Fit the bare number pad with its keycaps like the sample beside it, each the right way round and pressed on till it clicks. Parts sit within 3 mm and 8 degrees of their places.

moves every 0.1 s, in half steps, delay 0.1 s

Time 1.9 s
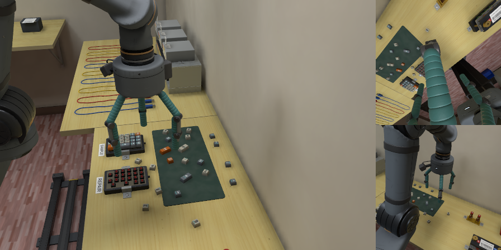C533 R477610399500600500518500402128e424515389

hold
B500504500
B500513500
B500526500
B500539500
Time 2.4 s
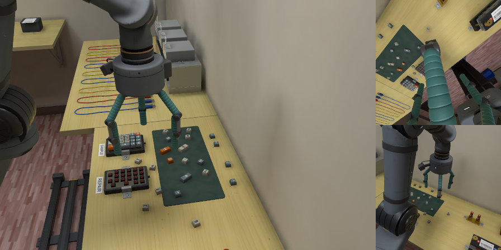C533 R477610404500600501518501402128e423515395

B500549499
B500556499
B500560499
B500562500
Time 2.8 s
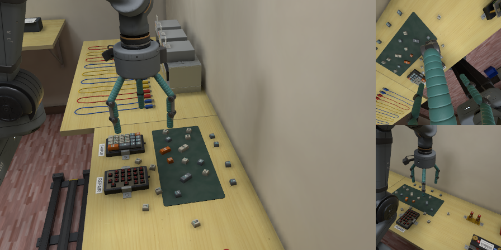C533 R472610428500600501518501402128e418515418

B499560500
B499556499
B500550499
B500541500
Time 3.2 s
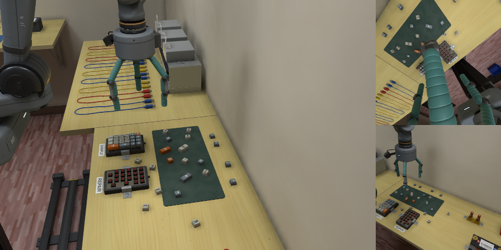C533 R468610453500600500518500402128e414515443

B500529500
B500516500
hold
hold
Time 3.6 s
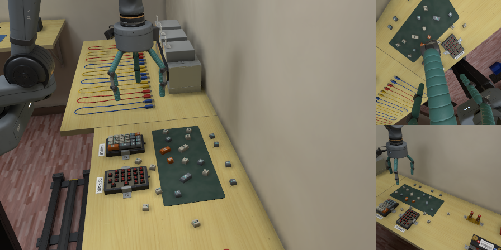C533 R466610461500600500518500402128e412515451

hold
hold
hold
hold
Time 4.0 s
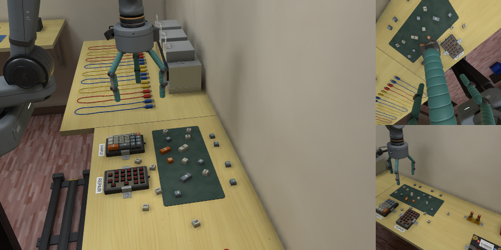C533 R466610461500600500518500402128e412515451

hold
hold
R500508500e500508500
R500524500e500524500
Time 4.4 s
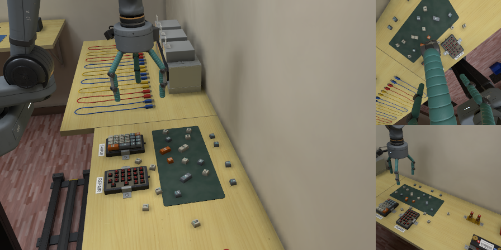C533 R466610461500600500518500402128e412515451

R500538500e500538500
R500546500e500542500
R500544500e500542500
R500532500e497538499
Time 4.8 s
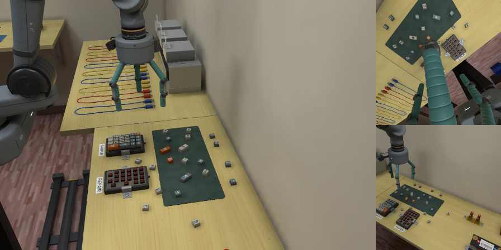C533 R466620461500600500518500402128e413524451

R500516500e497522499
hold
hold
hold
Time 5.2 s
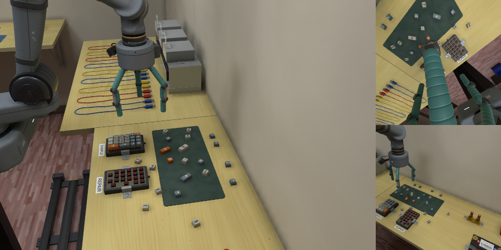C533 R466622461500600500518500402128e412527451

hold
R517508494500508500460
R540516484499518498460
R567530472501528497460
R586542464502536496460
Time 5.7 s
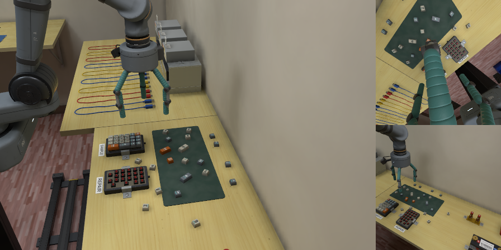C533 R472624459500600500509500400122e421529450

R596552461501540494460
R598560460501542494460
R596566461501542494460
R598570460501542494460
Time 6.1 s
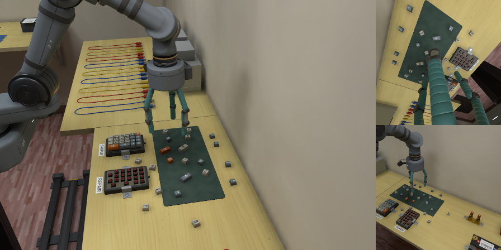C533 R493636450502600501478501402087e441539447

R599572459502542492460
R599572459502542492460
R598568460503542493466
R596562461503542493500
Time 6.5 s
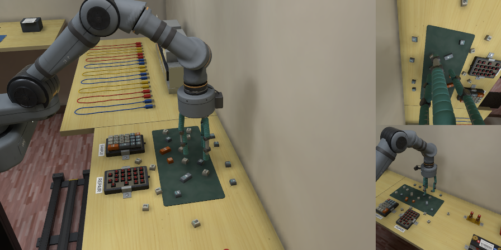C533 R514652442504600501448503415051e459557441

R586554464502538492500
R574546472503532493500
R554532480501522494500
R533522489500512496500
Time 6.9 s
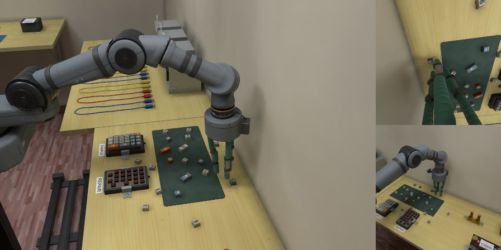C533 R531664435507600501427506432030e470577435

R517508497
hold
R502500499
hold
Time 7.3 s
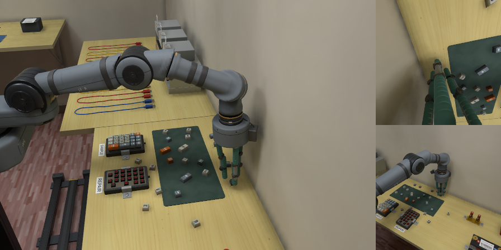C533 R534665434508600500425506434030e470580435

R500500500
hold
R501500502
R504504502
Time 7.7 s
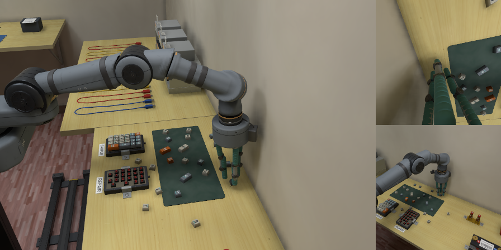C533 R534665434509600500425507434030e470579435

R505508504502498499500
R502508503
R500508500
R500512500
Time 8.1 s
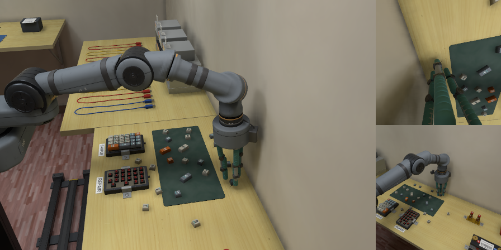C533 R535667434509600501426508433030e471581435

R502512499
R503508501
R500502500500500500487
R500500500
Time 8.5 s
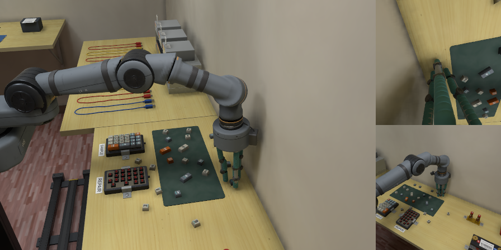C533 R535669434509600501426507433030e471582435

hold
hold
hold
hold
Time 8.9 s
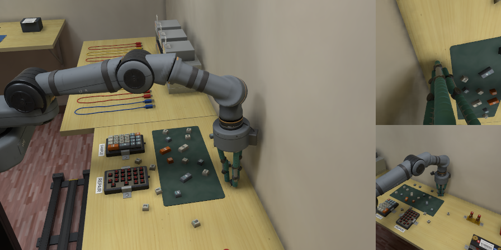C533 R535669434509600501426507433020e471582435

R500492500
R500474500
R488460500
R468452501
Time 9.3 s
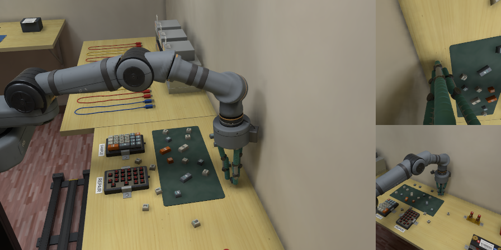C533 R534664434509600501426508433020e470578435

R438462503498500501500
R412480506e442406527
R393496506
R384502507499502503500
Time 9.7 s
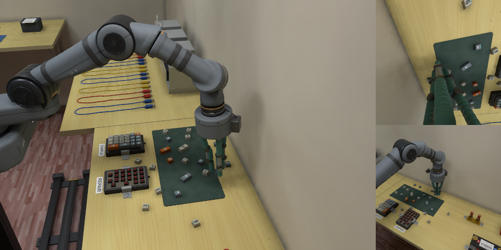C533 R517659435510599501426508433020e458557440

R380502505
R380502505
R379502508
R379502508500502504500
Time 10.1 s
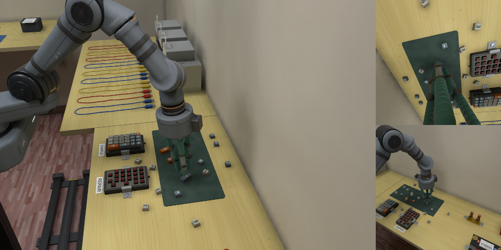C533 R491659436511599501425509434020e443543443

R384502504
R398502503
R419504504
R447506503
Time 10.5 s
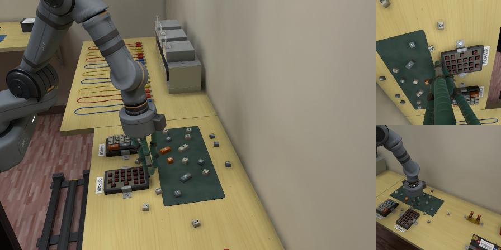C533 R469659437510599501425508435020e431536445

R471508502
Re498504504
hold
hold
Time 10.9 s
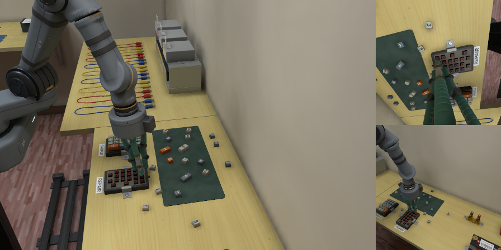C533 R466660437509600501424507435020e429536445

R500502500498502501500
R501504497498504501500
R502508499
R502512499
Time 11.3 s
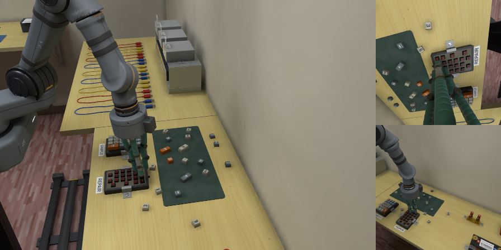C533 R466661437508600500423506436020e430537445

R500512500
R500510500
R500506500
R500504500
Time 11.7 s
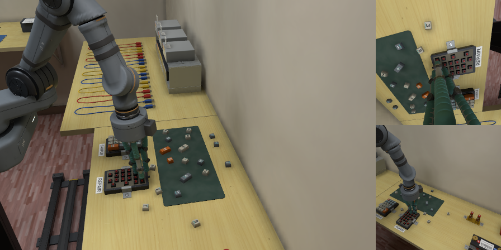C533 R466663436508600500423506436020e432538445

hold
R500500500499500498510
R500500500499500498506
hold
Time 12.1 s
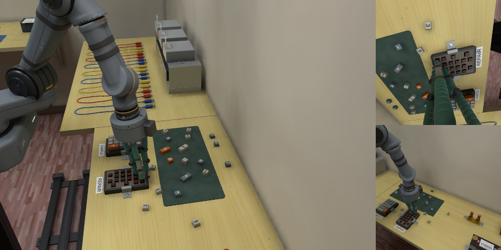C533 R466663436509600499423507436026e432538445

hold
R500498500
R498490501
R498482501
